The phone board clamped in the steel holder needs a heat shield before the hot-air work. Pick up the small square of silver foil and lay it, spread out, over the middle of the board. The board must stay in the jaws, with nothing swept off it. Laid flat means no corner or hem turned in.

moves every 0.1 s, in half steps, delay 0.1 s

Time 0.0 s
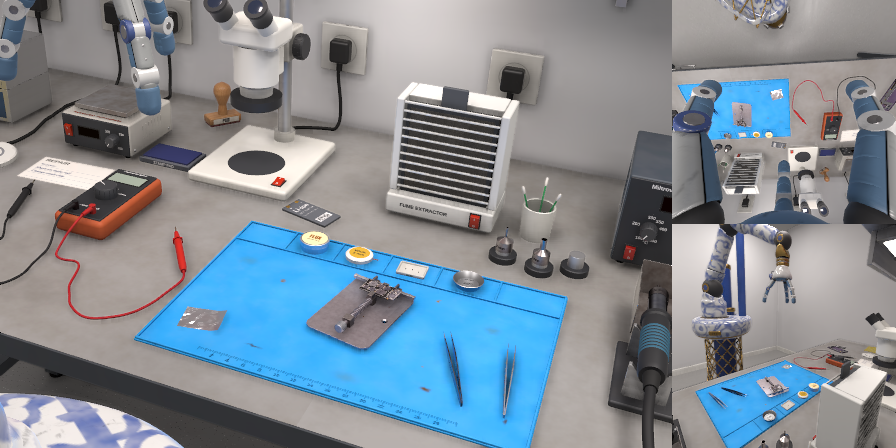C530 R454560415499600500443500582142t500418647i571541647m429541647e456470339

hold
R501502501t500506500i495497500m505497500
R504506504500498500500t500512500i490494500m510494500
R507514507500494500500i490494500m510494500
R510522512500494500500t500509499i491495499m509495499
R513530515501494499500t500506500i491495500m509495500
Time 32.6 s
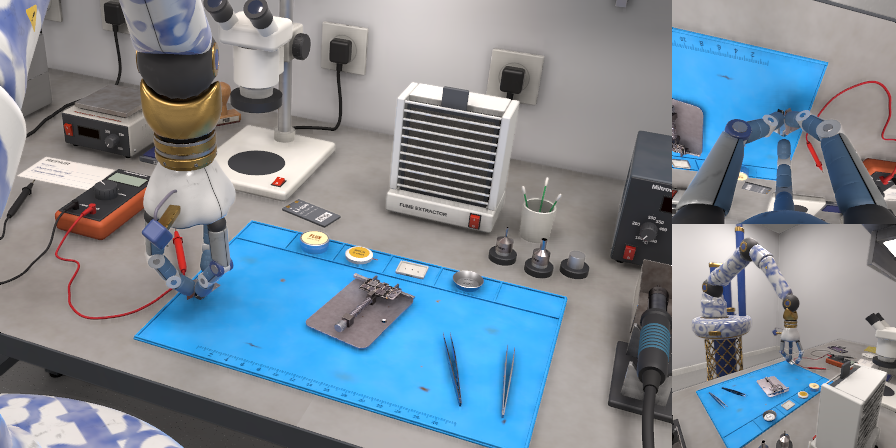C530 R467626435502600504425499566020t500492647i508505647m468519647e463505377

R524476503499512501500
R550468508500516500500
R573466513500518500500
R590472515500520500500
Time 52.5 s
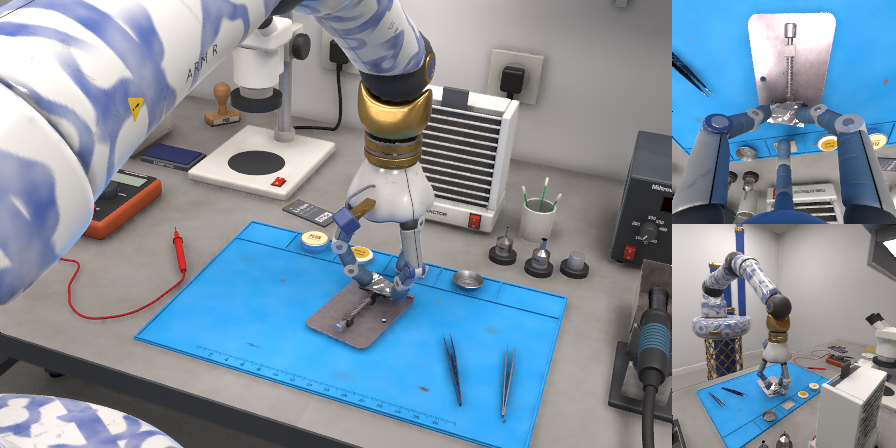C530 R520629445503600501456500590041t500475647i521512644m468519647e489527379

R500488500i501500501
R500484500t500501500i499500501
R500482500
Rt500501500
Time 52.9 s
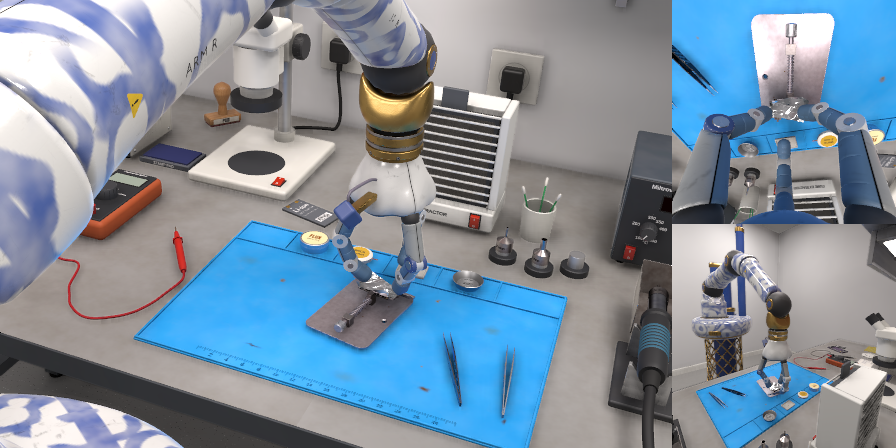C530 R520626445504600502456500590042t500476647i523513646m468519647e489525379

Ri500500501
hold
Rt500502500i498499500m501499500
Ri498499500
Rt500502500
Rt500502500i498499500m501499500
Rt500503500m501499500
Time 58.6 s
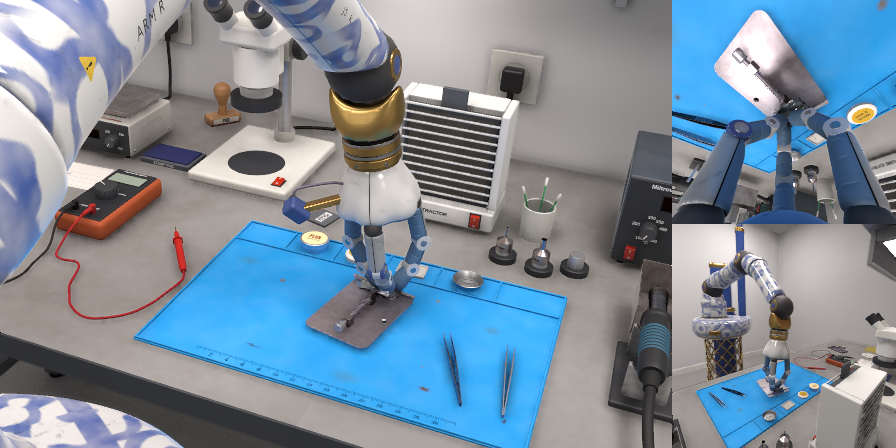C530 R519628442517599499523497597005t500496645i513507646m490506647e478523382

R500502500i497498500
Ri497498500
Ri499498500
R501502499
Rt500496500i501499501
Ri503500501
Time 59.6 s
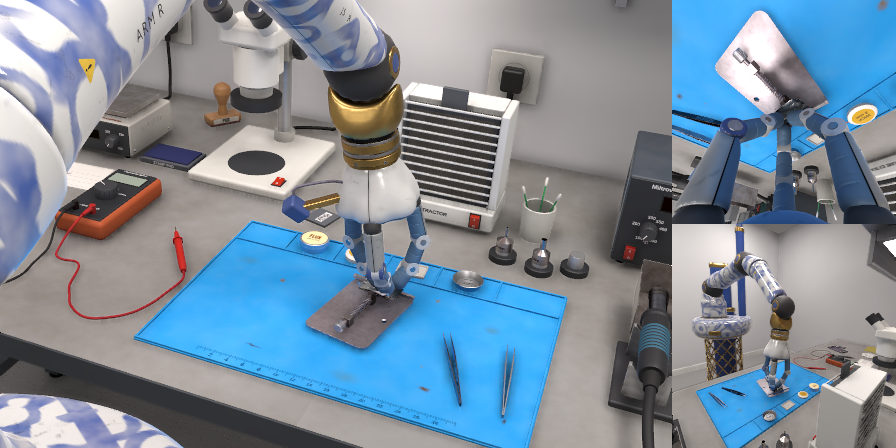C530 R519628442517599498523498597007t500490645i512507646m490506647e478524382

Rt500494501
Rt500493502i503500502
Rt500493502i499498501
Ri497498500
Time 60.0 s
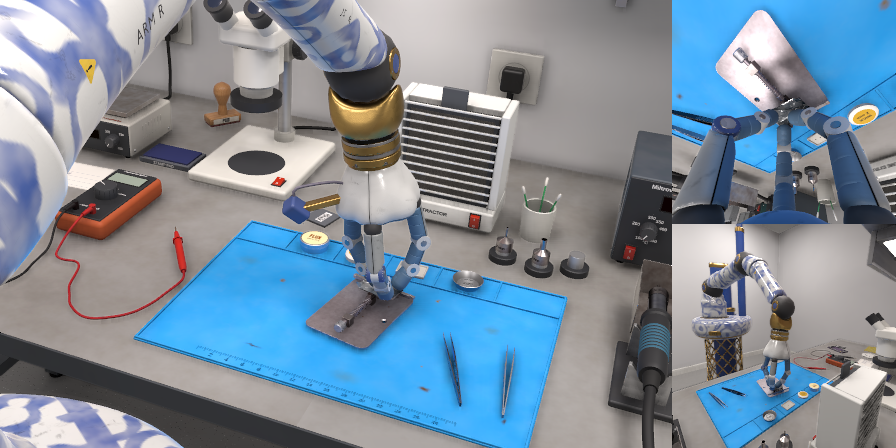C530 R519628442517599498523498597013t500483646i513507646m490506647e478524382

Ri497498500
Ri497499500
hold
Ri500501501
R501500499i502502501
hold
R501498501
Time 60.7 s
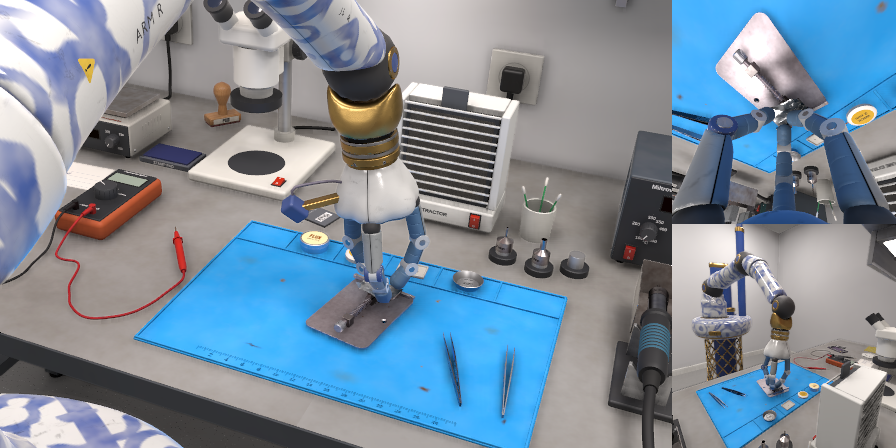C530 R519628442517599498523498597014t500479647i511506647m490506647e478524382

R501494501
R500488500i501501500
R500482500
R500478500
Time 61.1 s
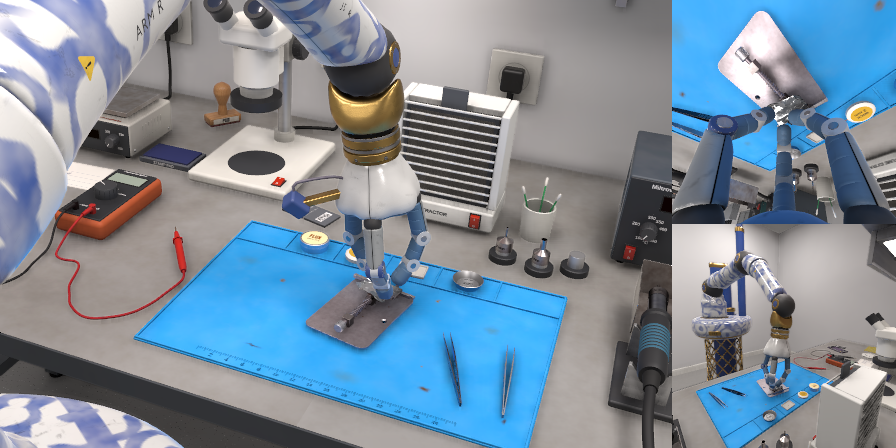C530 R519626442517599498523498597015t500479647i512508647m490506647e477523382

R500484500
hold
hold
R500494500500492503500t500503500i503501500m495503500
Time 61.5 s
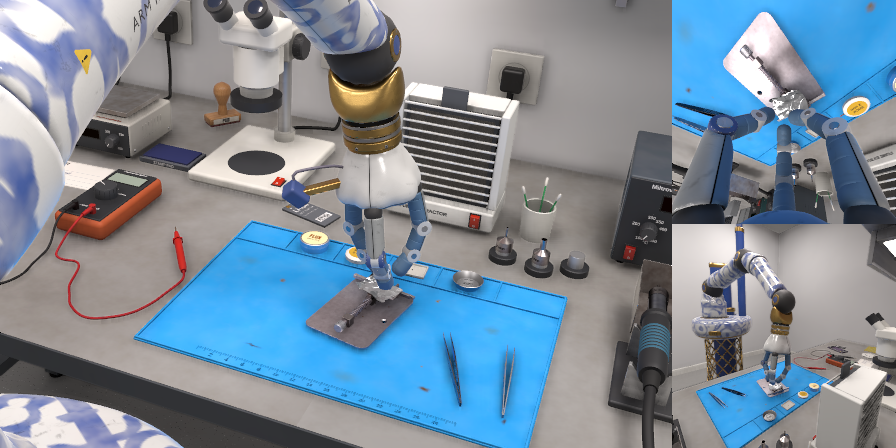C530 R519624442517599498523498597015t500479647i512508647m490506647e477521381

R500486500500482506500t500498500i508504500m490506500
R501480499499472507500t500492500i512507500m486508500
R500476497499468510500t500485500i515509500m484509500
R498472496499466510500t500482500i516509500m483510500
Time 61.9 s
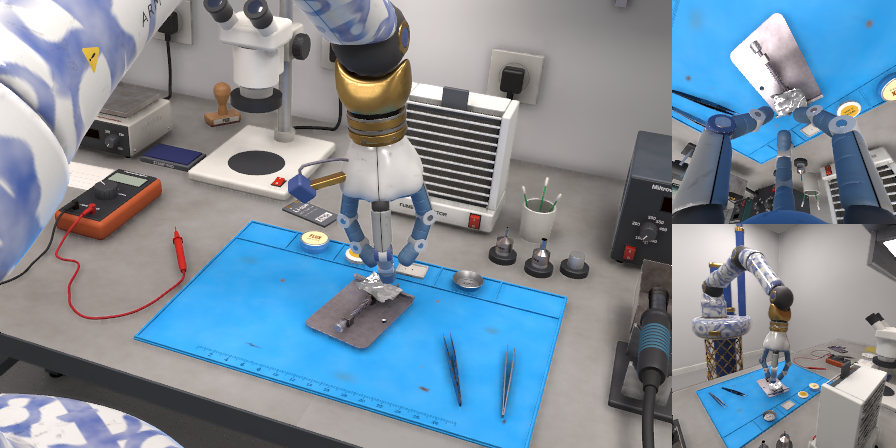C530 R519621442513599500508499600031t500475647i520512647m480512647e479518380

R496472496499466510500t500482500i517509500m483510500
R494472497499468510500t500482500i517510500m483510500
R494476497499468510500t500482500i517510500m483510500
R497480497499474507500t500482500i517510500m483510500
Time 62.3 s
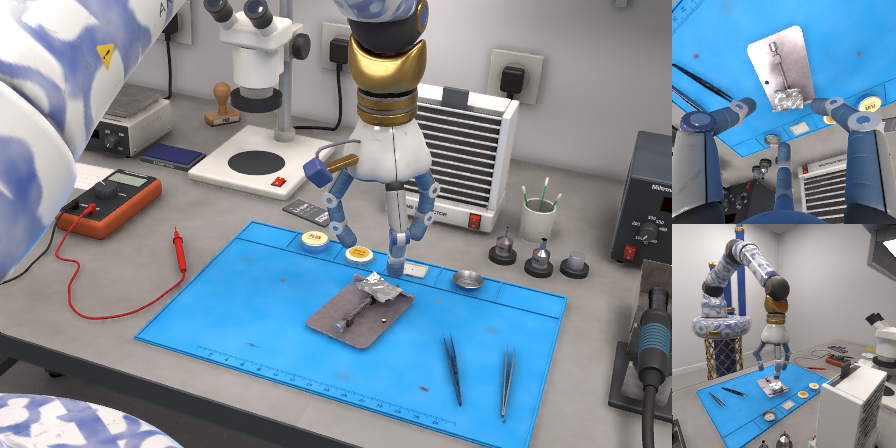C530 R518615442506600502483499599076t500453647i539523647m461523647e484514376

R498488496500482506500t500482500i517510500m483510500
R499494499500490503500t500482499i517510499m483509499
Rt500481499i516509499m484509499
Rt500487500i514508499m486508499
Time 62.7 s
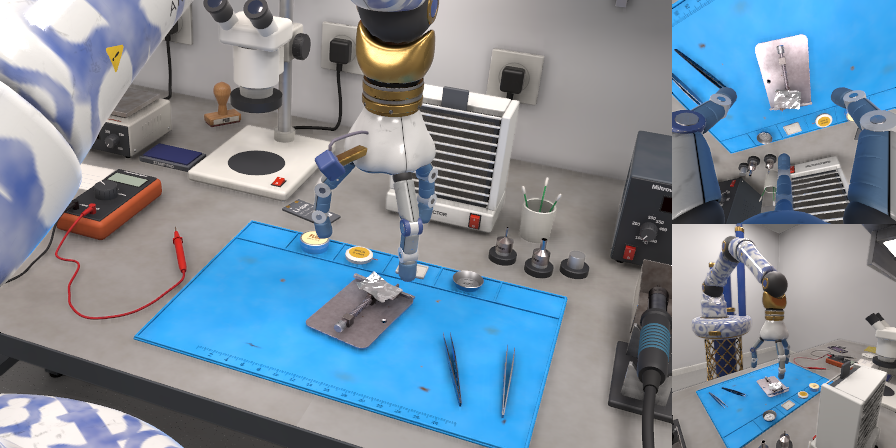C530 R517613441502600502471498596122t500431647i560535647m440534647e487512375

Rm491505500
Rt500495500
hold
Rt500498499
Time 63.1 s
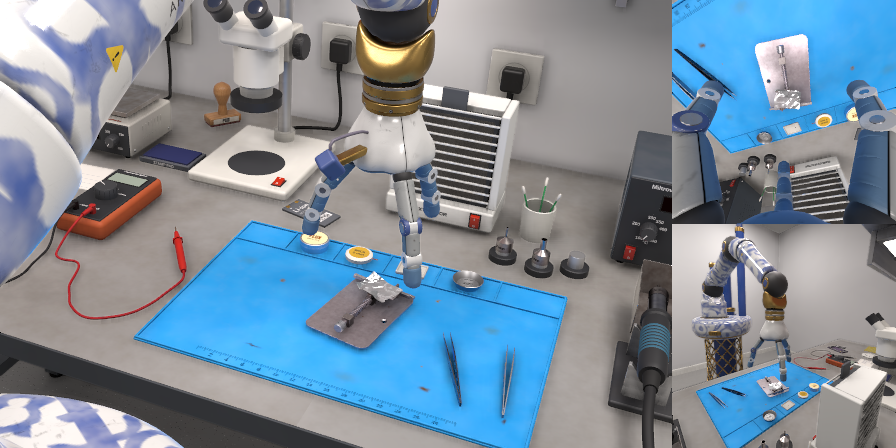C530 R517613441502600502472499596142t500419647i571541646m429541646e487512375

hold
hold
hold
hold
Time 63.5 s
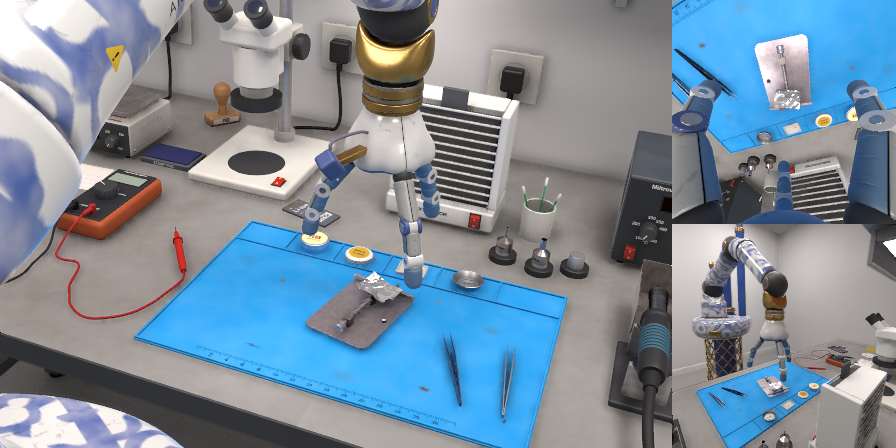C530 R517613441502600502472499596142t500418646i571541646m429541647e487512375

hold
hold
hold
hold
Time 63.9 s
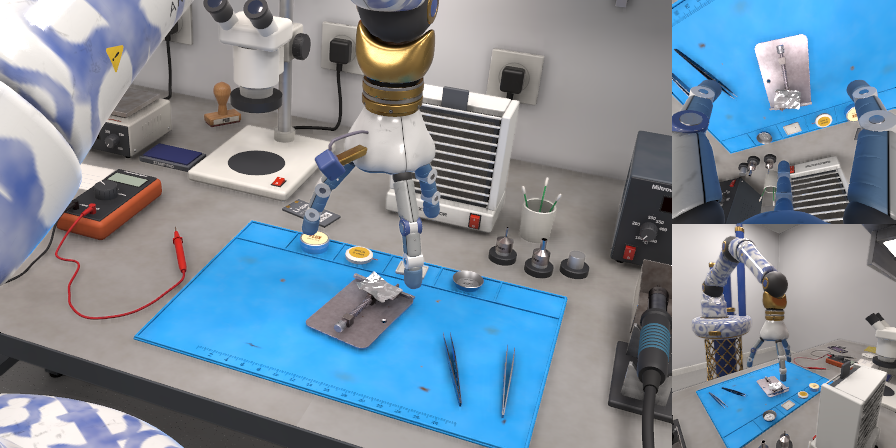C530 R517613441502600502472499596142t500418646i571541646m429541647e487512375

done
